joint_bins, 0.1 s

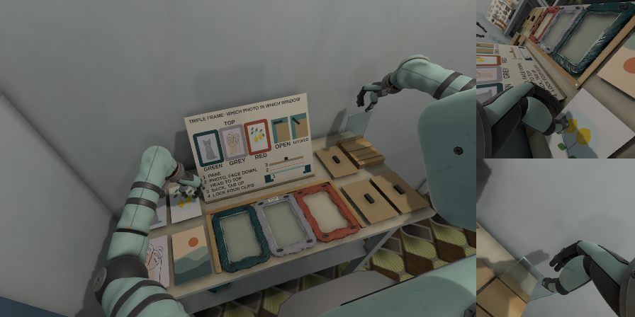R joints 65 71 -48 75 90 -67 38, 640 -410 186, 5 0 -100, 100 0 5, 23, tips 13 22 104, 18 57 105, 3 57 105. L joints 49 45 -25 76 108 -107 -34, 552 274 58, 10 24 -96, -3 97 24, 21, tips 12 -22 104, 18 -56 106, 4 -57 105. Torso joints 250. Base. Camera 82 198 659, 69 -14 -71, -27 -96 -7

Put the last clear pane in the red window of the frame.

127 128 128 129 127 129 129 74 128 128 128 128 128 128 128 128 128 128 128 128 128 128 128 128 68 128 128 128 128 128 128 128 128 128 128 128 128 128
